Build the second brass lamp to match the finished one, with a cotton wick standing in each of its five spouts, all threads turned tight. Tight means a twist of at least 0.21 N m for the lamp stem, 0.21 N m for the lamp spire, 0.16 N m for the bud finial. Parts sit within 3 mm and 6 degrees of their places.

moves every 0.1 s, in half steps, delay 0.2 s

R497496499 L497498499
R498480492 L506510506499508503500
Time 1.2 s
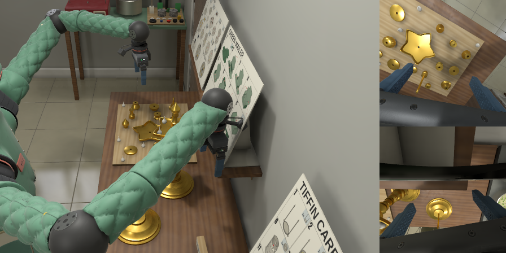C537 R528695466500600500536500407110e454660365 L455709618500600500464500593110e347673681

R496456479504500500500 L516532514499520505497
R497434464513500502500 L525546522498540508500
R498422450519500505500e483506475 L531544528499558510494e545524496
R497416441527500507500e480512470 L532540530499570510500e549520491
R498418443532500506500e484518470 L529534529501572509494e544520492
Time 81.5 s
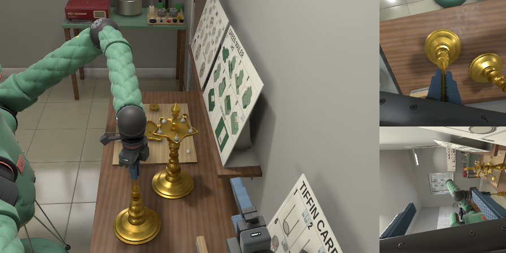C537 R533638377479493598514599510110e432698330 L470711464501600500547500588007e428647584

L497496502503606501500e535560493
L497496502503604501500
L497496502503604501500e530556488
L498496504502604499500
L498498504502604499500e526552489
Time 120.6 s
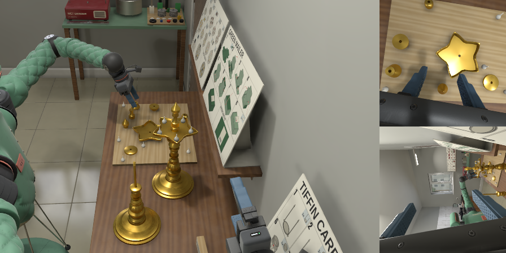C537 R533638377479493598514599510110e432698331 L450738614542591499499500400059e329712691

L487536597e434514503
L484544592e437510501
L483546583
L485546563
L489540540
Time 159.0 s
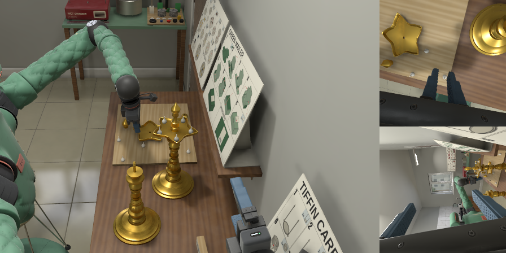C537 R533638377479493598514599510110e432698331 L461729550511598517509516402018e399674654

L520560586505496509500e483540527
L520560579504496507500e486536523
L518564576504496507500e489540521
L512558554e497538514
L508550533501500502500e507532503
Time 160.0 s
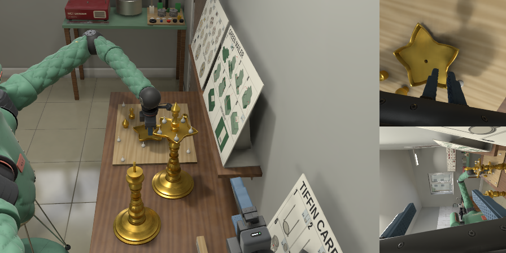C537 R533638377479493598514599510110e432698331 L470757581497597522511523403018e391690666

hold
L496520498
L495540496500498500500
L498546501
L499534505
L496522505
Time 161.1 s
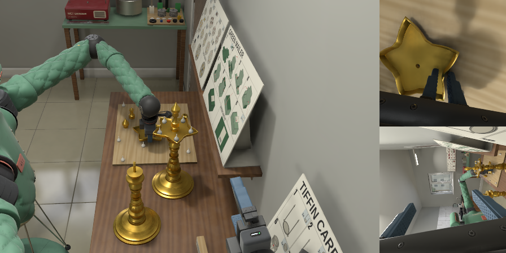C537 R533638377479493598514599510110e432698331 L469767581497597523512523403018e392696667

hold
hold
hold
hold
hold
L498486504489500497500
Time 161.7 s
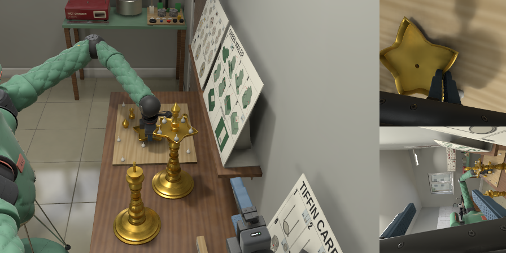C537 R533638377479493598514599510110e432698331 L469767581497597522512522403005e392696667

L497476507476500496500e468512524
L496468509469500495500e458516531
L495464510470500497500e462516526
L496464512470500497500
L497460511473500498500
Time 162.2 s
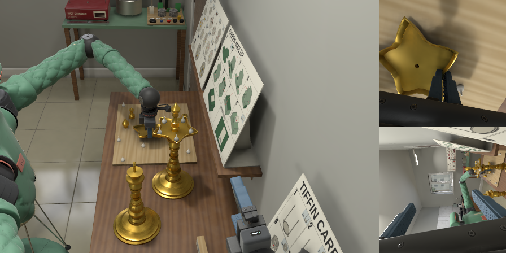C537 R533638377479493598514599510110e432698330 L469762582500600502512502401005e382699673

L496446500485498498500
L493430485495496499500
L490418464502490499500e524458481
L488410449502482499500e531450474
L486410438502474499500e537446468
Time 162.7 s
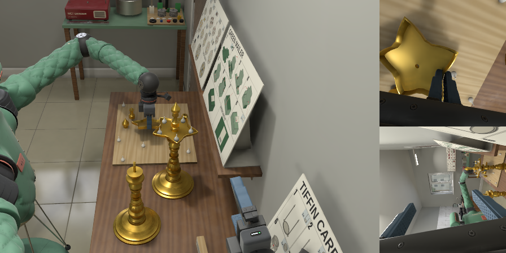C537 R533638377479493598514599510110e432698330 L468750581501599488514488402005e377699676

L486420436500470500500e540452466
L490426434500466500500e544452461
L490430434502464499500e544448457
L491436435502464499500e543446455
L492438437503462501500e540444454
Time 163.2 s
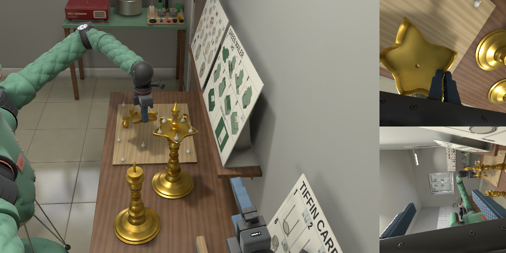C537 R533638377479493598514599510110e432698331 L465729564504599489541488409005e383685670

L492442441503462501500e538450455
L493446443500464500500e536452452
L494448445500464500500e534450451
L494448445500464500500e535448446
L496452444503464501500e534448444
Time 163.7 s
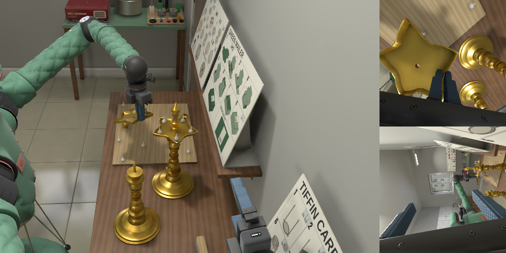C537 R533638377479493598514599510110e432698331 L464714545508599491572488432005e392668657

L497454445503464501500e533450442
L495454447501464502500e529452445
L497452445500462500500e527450441
L499456444500462500500e528452438
L499456444501464502500e528452434
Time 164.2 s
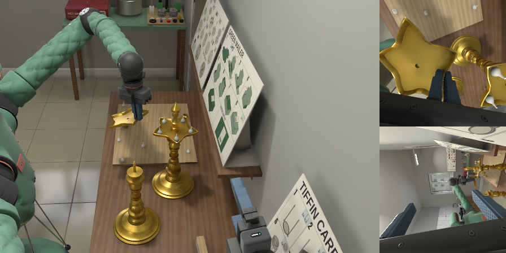C537 R533638377479493598514599510110e432698331 L464703531510599495590488458005e397657647

L501456443501464502500e528454431
L502458442501464502500e526456428
L506458440500464500500e524456424
L505460439500464500500e525458422
L506460433500462500500e526458416
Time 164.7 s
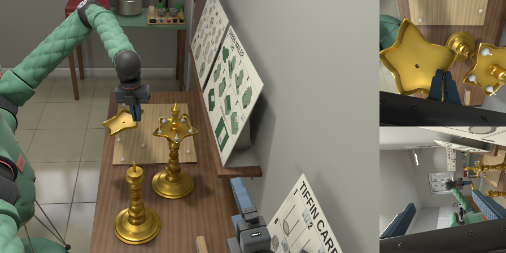C537 R533638377479493598514599510110e432698331 L465693515511599499599489492005e401642631

L509460431501464502500e526460412
L515462428501464502500e526464404
L516462422500464500500e527468399
L520466418500464500500e528474396
L524470413498466501500e532480387
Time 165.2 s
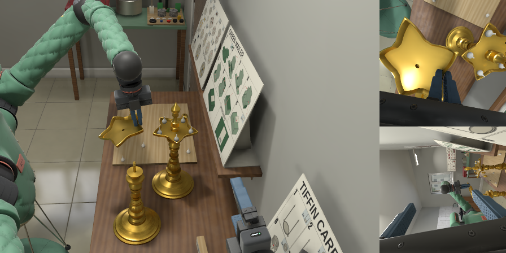C537 R533638377479493598514599510110e432698331 L470684494511599504595488530005e405628605

L531482413498470501500e534492388
L533496416498474501500e538502390
L526516442500482500500e535512420
L516528465500490500500e533520447
L505518490498496501500e526520473
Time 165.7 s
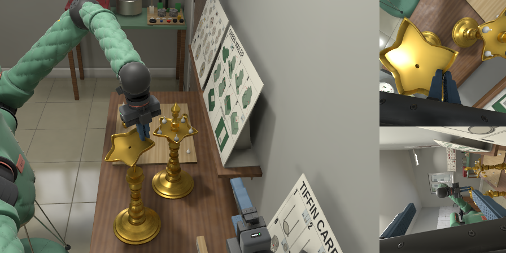C537 R533638377479493598514599510110e432698331 L477681473510599506584488553005e409623583

Le518516484
L495492503
hold
hold
hold
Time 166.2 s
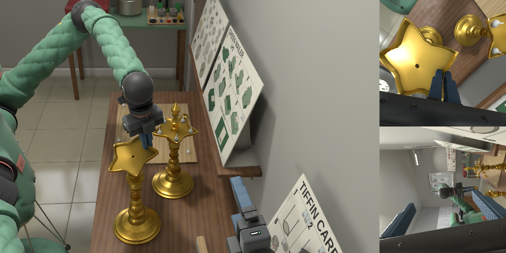C537 R533638377479494598514599510110e432698331 L479686470510599507582488556005e412624578

hold
L497494502497500502500
hold
hold
hold
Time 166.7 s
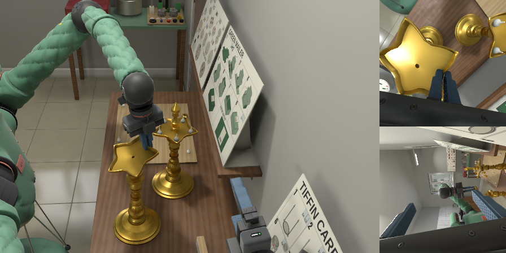C537 R533638377479493598514599510110e432698331 L479686470510599506582489556005e412625579

hold
L497504502497500507500
L498514504493500511500
L500518504489500513500
L500516504489500516500
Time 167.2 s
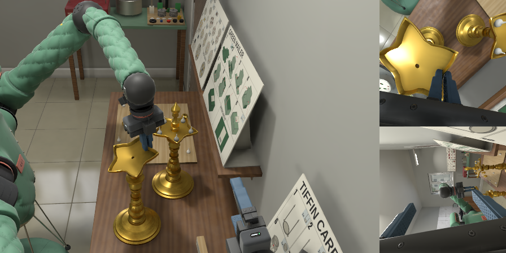C537 R533638377479493598514598510110e432698331 L479688470506600504583493556005e414627580

L500520504486500520500e540548504
L499522503484500524500
L499520503482500525500
L499514503484500524500
L498506501491500515500
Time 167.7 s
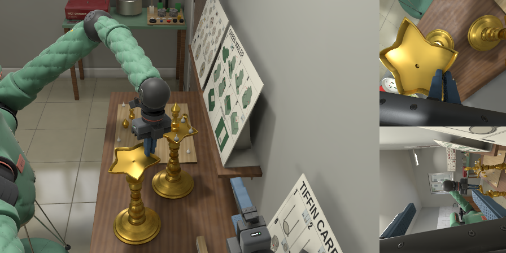C537 R533638377479493598514599510110e432698331 L480694471490599493582512555005e420635584

L496496500
hold
hold
L497510502e513514487
L498526501
